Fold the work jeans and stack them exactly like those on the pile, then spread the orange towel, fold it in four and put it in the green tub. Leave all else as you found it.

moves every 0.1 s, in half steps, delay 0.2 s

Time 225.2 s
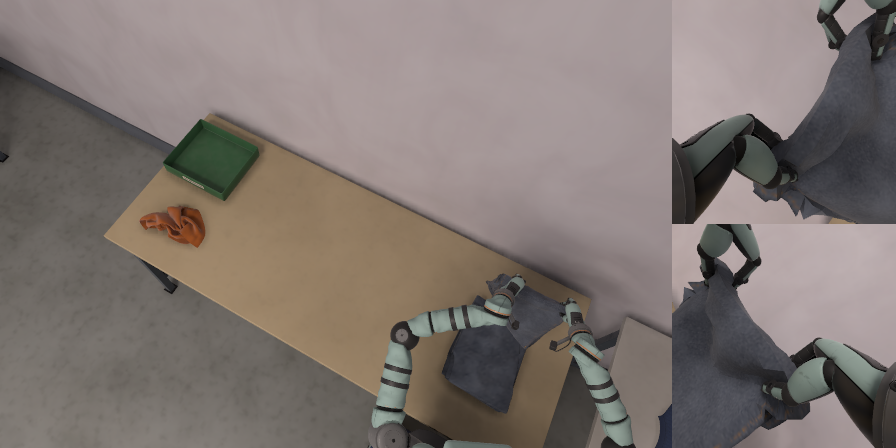C564 R696871360518587546503453588007t522526605i519548607m503544604e710869252 L659872380527586543441550437008t505478604i518459605m503456607e565872333

R530504537509500496500 L528504537509500494500
R529510541509500494500 L527510541509500496500
R528518545509500494500 L526518546509500496500
R526526546509500494500 L524526546509500494500
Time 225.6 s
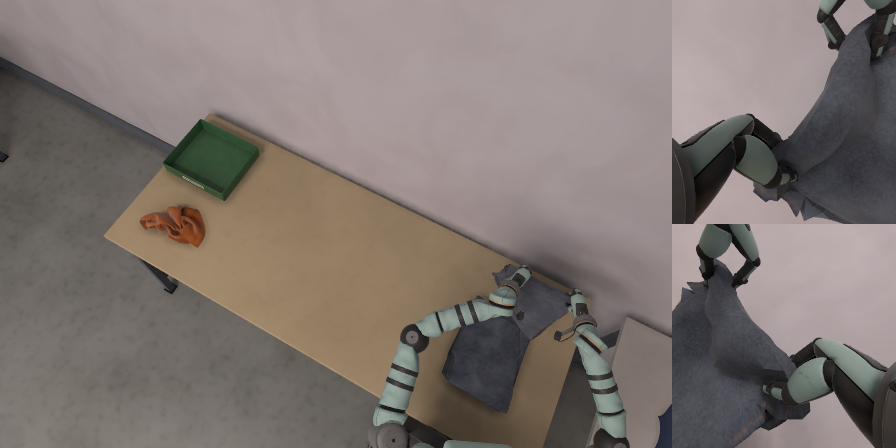C564 R703874369520584551502448585007t522526605i519548607m503544604e706873258 L666874390529583547442555440008t505478604i518459605m503456607e573875331

R521532541509502494500 L519530541509500494500
R515534532509502494500 L513534532509500494500
R508534517507500496500 L504536518509500496500
R501536504505500497500 L499538504
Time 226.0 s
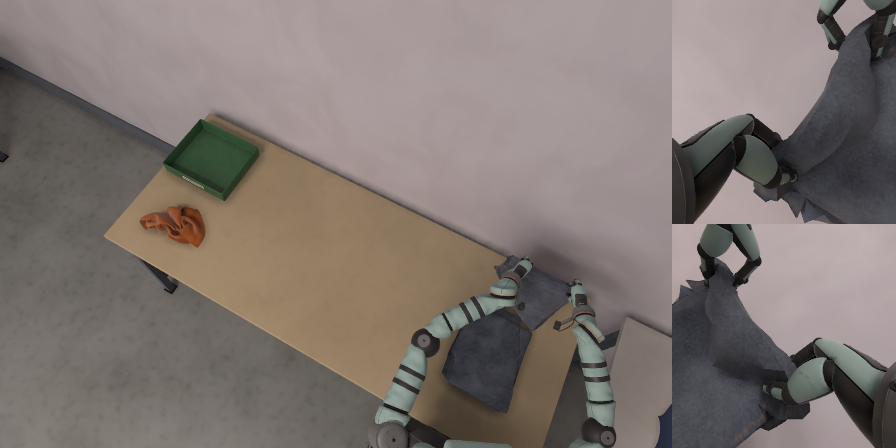C564 R709882379523580555501443582007t522526605i519548607m503544604e701878264 L672882400532580551444559442008t505478604i518459605m503456607e581879328

R497542496 L497542496504500497500
R497546495e506526499 L495546495e497526505
R497546495502500500500e504524499 L495546495e496524503
R497542495e502526502 L495542497e500526502
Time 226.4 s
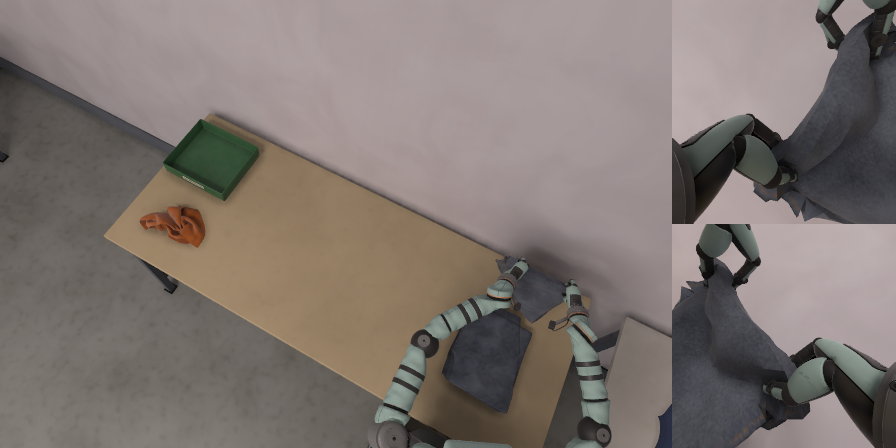C564 R709892381524579556500442581007t522526605i519548607m503544604e703884264 L672893401533578553445562444008t506478604i518459605m503456607e580885330

R497532495e500522502 L495532495e502522500
R497522495 L495522495
R497506495 L495508495
hold
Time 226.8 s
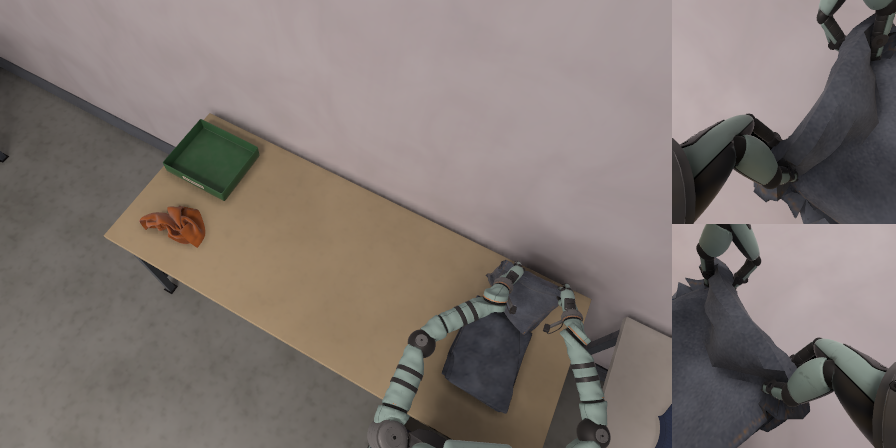C564 R709900381524579557500441581007t522526605i519548607m503544604e704888263 L672901401533578553445562444008t506478604i518459605m503456608e579889330

hold
hold
hold
hold
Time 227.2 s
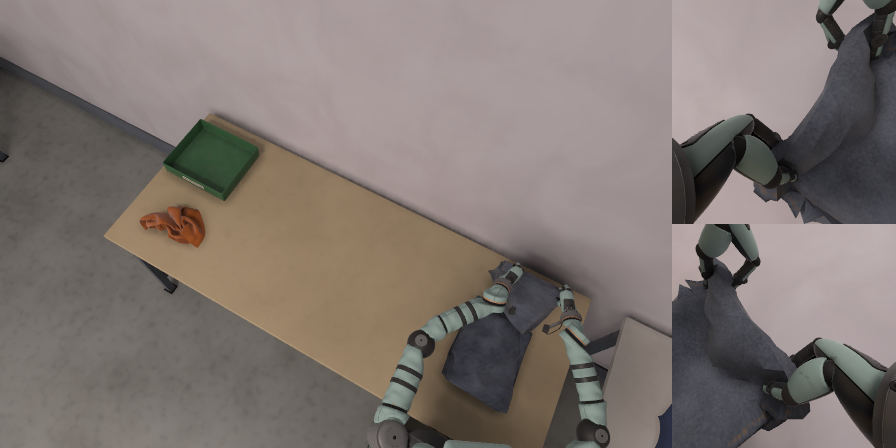C564 R709901381524579557500441581007t522526605i519548607m503544604e704888263 L672901401533578553445562444008t506478604i518459605m503456608e579890330

hold
hold
hold
hold
